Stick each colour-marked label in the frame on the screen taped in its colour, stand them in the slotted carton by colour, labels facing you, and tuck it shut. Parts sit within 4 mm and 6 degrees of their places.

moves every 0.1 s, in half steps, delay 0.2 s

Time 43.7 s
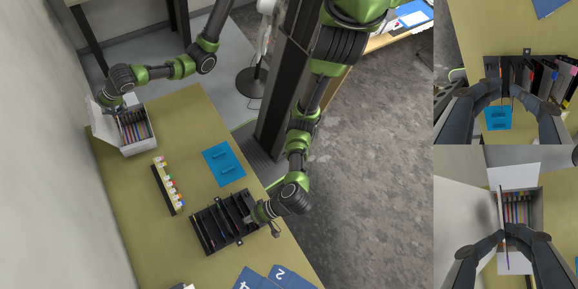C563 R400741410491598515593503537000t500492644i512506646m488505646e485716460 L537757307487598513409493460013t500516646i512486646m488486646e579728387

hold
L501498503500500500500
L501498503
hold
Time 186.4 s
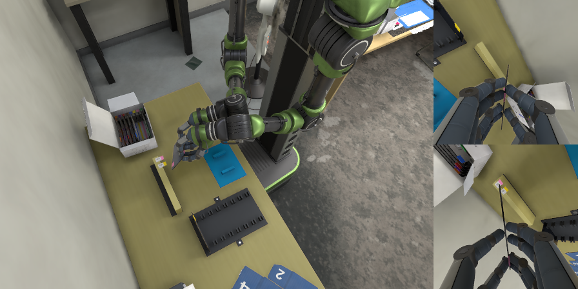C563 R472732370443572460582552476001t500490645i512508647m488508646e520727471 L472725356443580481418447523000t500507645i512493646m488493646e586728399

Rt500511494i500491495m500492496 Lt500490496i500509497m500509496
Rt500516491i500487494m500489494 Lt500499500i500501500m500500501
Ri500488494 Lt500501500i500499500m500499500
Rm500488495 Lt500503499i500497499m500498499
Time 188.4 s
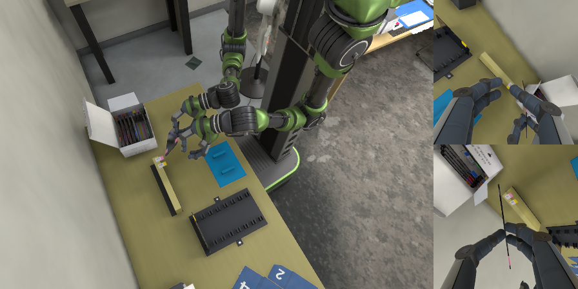C563 R463732387444572459583551477000t500492644i512506646m488507646e520728488 L477721357445577468419461544012t500515645i512486646m488486646e589728400

R463496571499498488500 L498522508456522486500
R463496565500496487500 L498524510455522488500
R465496561498496486500 L497524512455522488500
R466494555499496484500i500488495m500487494 L496526514455522488500
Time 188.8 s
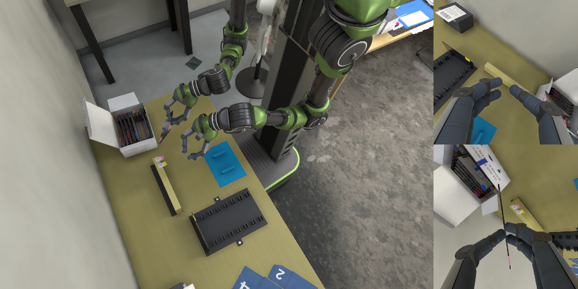C563 R456732399449575459586546477000t500492644i512506646m488507646e523728496 L476725357447572455423481561012t500515645i512486646m488486646e591728401

R468494549499496482500 L496526514455522488500
R470492546499496479500 L493528515456522486500
R473492540498496475500 L492530516456520486500
R472494536499496473500 L492532518454520485500
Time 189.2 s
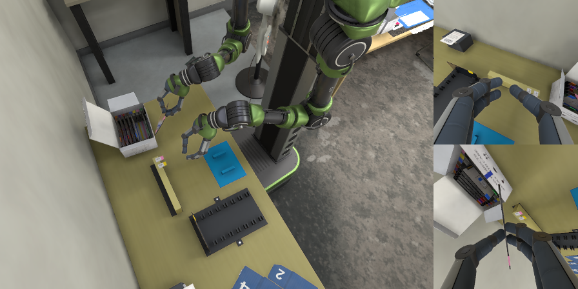C563 R451731406456579457590539479000t500492644i512506646m488507646e525728499 L475728359446564446430500571012t500515645i512486646m488486646e594727401

R473492529498494471500 L491536520453522487500
R474492528497492468500 L489536519455522488500
R475490526498492466500 L488536521455522488500
R474490523496492465500 L487538523456522486500
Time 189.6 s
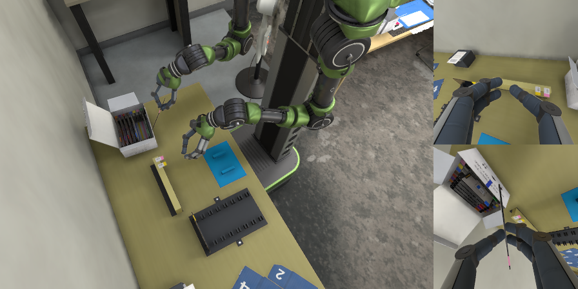C563 R447731412469584455595525481000t500492644i512506646m488507646e525728496 L474734361443553437439525575012t500515645i512486646m488486646e596727400

R474490523497492463500 L486538525456522486500
R474492523498492462500 L484540526456522486500
R473490525498490462500 L484542526455522488500
R473490525498490462500 L483544527455522488500
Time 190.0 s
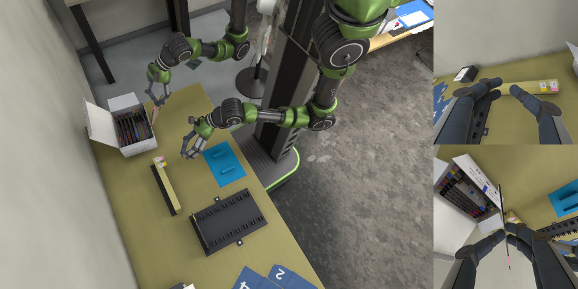C563 R442730416491588453599502486000t500492644i512506646m488507646e518728487 L471740365438539432453551572012t500515645i512486646m488486646e598727398

R473490525497490463500 L480544528455520488500
R474492523498490462500 L479546530456520486500
R472492522498492462500 L479546532456520486500
R472492522498492462500 L479548532456522486500
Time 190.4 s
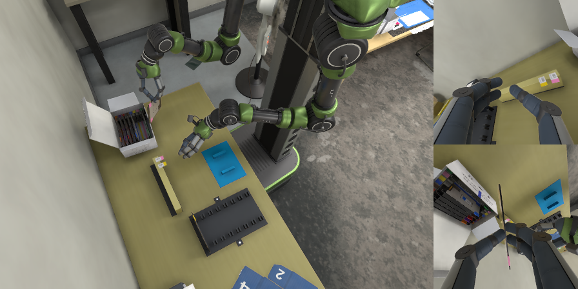C563 R438729420513587452598481491000t500492644i512506646m488507646e507727481 L467747369432526431465571561012t500515645i512486646m488486646e597727396

R471492524498492462500 L476550533455522488500
R473492525498490462500 L476550533455522488500
R474492523496490461500 L474552537456522486500
R474494523496492461500 L472552536456522486500
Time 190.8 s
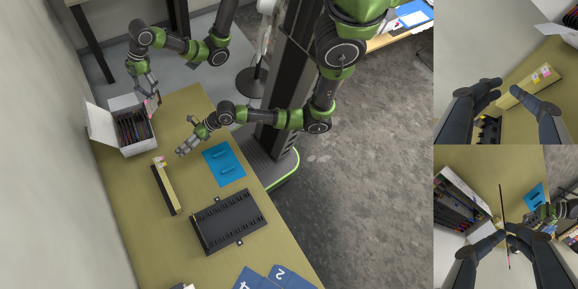C563 R434728424534581452591460496000t500492644i512506646m488507646e495724478 L463755374426514434477587545012t500515645i512486646m488486646e594727395

R477494520497492468500 L472550536458520487500
R483494517498494477500t500513494 L477546531463518489500
R491496509500496487500 L485532524473514492500
L493518515
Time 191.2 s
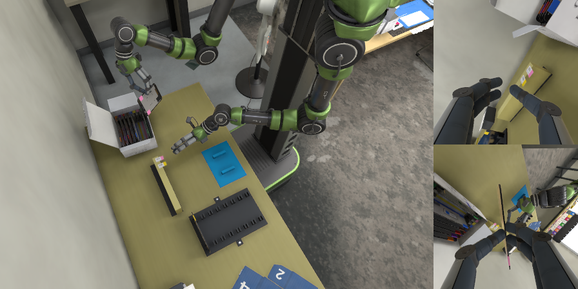C563 R430727427552571452581442502000t500492644i512506646m488507646e485721477 L458763380420505441488596524012t500515645i512486646m488486646e589728395

hold
hold
hold
R502498501
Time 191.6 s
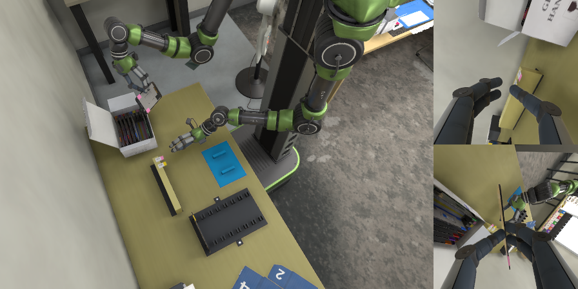C563 R429726428555569453579438503000t500492644i512506646m488506646e483720477 L457767382417502445492598515012t500515645i512486646m488486646e587728396

hold
L501498498
L502498496
hold
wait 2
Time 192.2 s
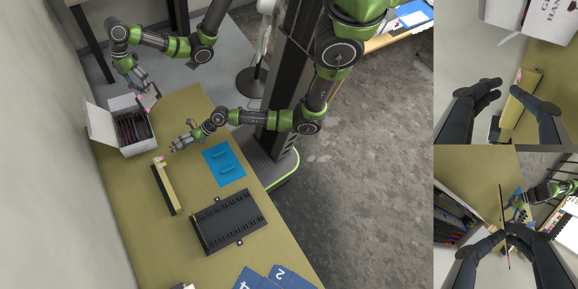C563 R429726428555569453579438503000t500492644i512506646m488506646e483720477 L456767382417502445492598515012t500515645i512486646m488486646e587728396

hold
L495508496495500497500
L488520492490500493500
L475534486483502490500
L467544485480502486500
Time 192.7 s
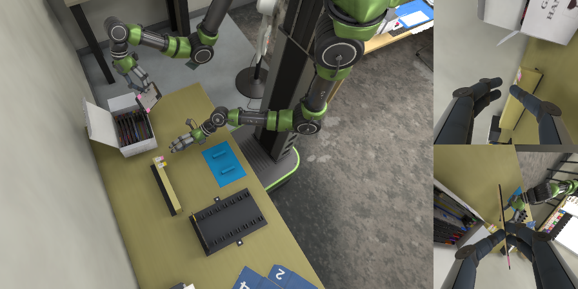C563 R429726428555569453579438503000t500492644i512506646m488506646e483720477 L456767382417502445493599514012t500515645i512486646m488486646e587728396

L464542483480502486500
L466532484485502489500
L470518484490500493500
L474508486t500497500i500504500m500503500
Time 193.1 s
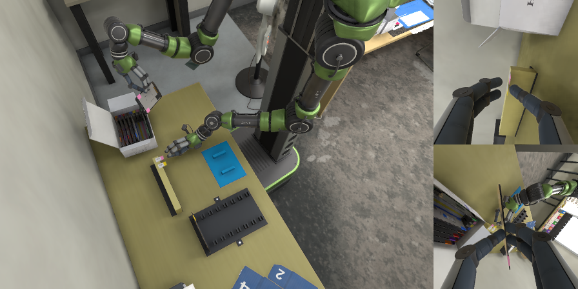C563 R429726428555569453579438503000t500492644i512506646m488506646e483720477 L450774379416502445500600503012t500515645i512486646m488486646e578728397

L480502491498500499500t500496500m500504500
L487500494i500505500
Lt500496500i500505500m500504500
Lt500496500i500505500m500504500
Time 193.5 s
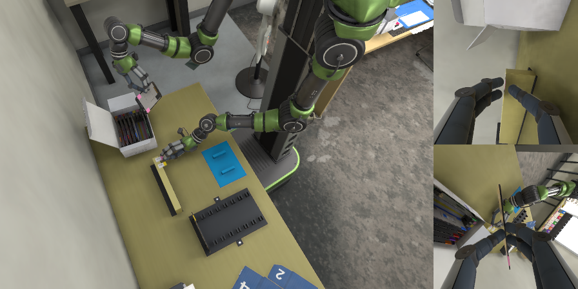C563 R429726428555569453579438503000t500492644i512506646m488506646e483720477 L446776377416501445501600500005t500512645i512489646m488489646e573728398

Lt500496500i500505500m500504500
Lt500496500i500500499m500504500
Lt500499500i500501499m500502500
Lt500498499i500503499
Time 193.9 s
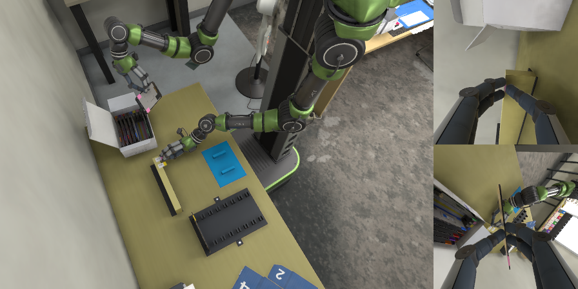C563 R429726428555569453579438503000t500492644i512506646m488506646e483720477 L446776377416502445501600501000t500508645i512493647m488492647e573728398

Li500504499m500501499
Lt500497499i500505499m500502499
Rt500517491i500485492m500484491 L502496501t500499499i500502499m500501499
Ri500484492m500483491 L502492501t500500501i500499500m500500501
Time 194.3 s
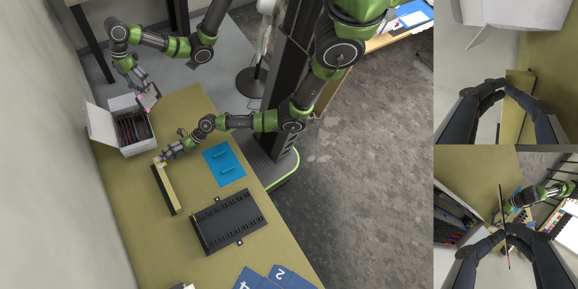C563 R429726428555569453579438503000t500492644i512506646m488506646e483720477 L445776377416502445501600501000t500508645i512493647m488492647e573728398

Rt500518491 L502488501t500502500i500497500m500498500
L503482499t500503500i500496500m500497500
L511474501t500505500i500495500m500496500
L525468503t500507500i500494500m500494500
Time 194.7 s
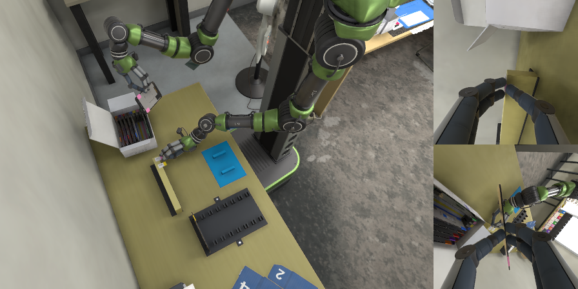C563 R429726428555569453579438503000t500492644i512506646m488506646e483720477 L445774377416502445502600501001t500509645i512491646m488491647e574728398

R507498490 L541460501503498503500t500506500
R511500472 L552454498507496510500t500505500m500497500
R518502447498500499500 L557448491512492517500t500503500
R524506421 L556446484519486524500t500502500
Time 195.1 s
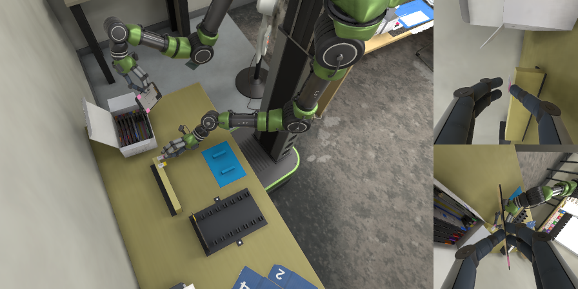C563 R429726427555569453579438503000t500492644i512506646m488506646e484720477 L450768377417501445500600502013t500516645i512486646m488486647e580728397

R528510403 L554446479523484531500
R530514393 L551446475524482533500
R532516389 L550444473524482533500t500499500
R532520389 L549444474526482534500
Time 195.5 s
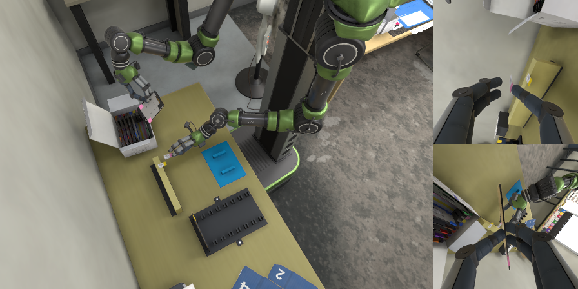C563 R433728412556568453578438503000t500492644i512506646m488506646e485719472 L459760374422496438485598513015t500518645i512486647m488486647e590728396

R532524389 L549442474526482534500
R532528389 L551444475526482534500t500499500
R531530391 L551444475526482534500t500499500
R531532391 L549444474526482534500t500498500
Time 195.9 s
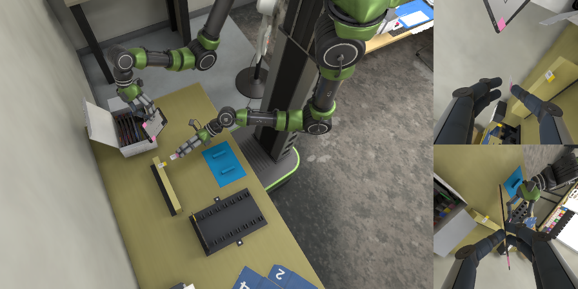C563 R438732394556568453578438503000t500492644i512506646m488506646e486718465 L467751369429492430465591525014t500517645i512485647m488486647e598727395

R532536393 L549444474526480534500
R531538395 L549444476524480533500
R532536402 L543448478523482531500
R534530412 L538454480521484530500
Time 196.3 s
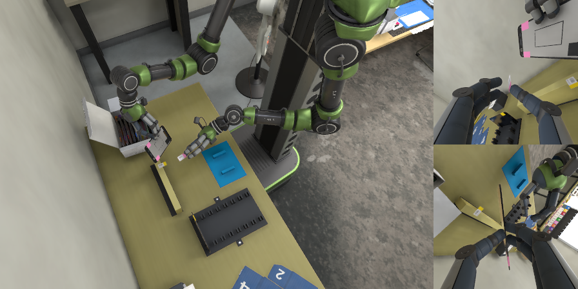C563 R442737379556568453578438503000t500492644i512506646m488506646e486717460 L474743365438491422449580532012t500515645i512485647m488486647e603726394

R540518428 L525466483518488524500t500505500i500496500m500496500
R545504446498502499500 L510480489513490519500t500506500
R552488465 L492496494508494512500t500506500
R558474480 L478508499
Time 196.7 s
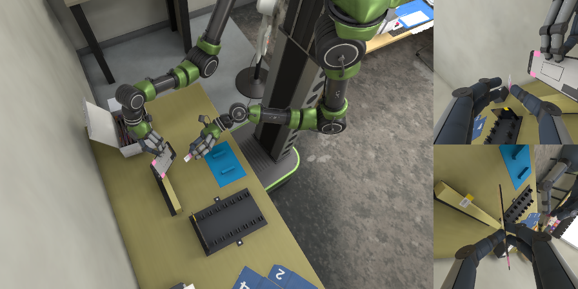C563 R448742363556568453578438503000t500492644i512506646m488506646e487714452 L480736361447492416434566536018t500518645i512483647m488483647e608724394

R556468493497500501500 L476512500503498503500
R547468498497496503500 L484510501502500501500
R538472498494490504500 L493504501503502499500
R530476496490484508500 L500502500503504497500t500499500
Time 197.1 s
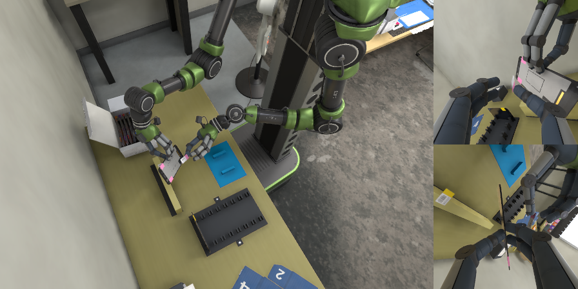C563 R457738361556568452579438504000t500492644i512506646m488506646e491716452 L477737361448492415431562536023t500522645i512482647m488482647e604726395

R526480497484476510500 L500498500503506497500
R524480496481472513500 L503498499504508495500
R523482498480468515500 L502498501504510495500t500499500
R521484499476466518500 L502498501506510496500
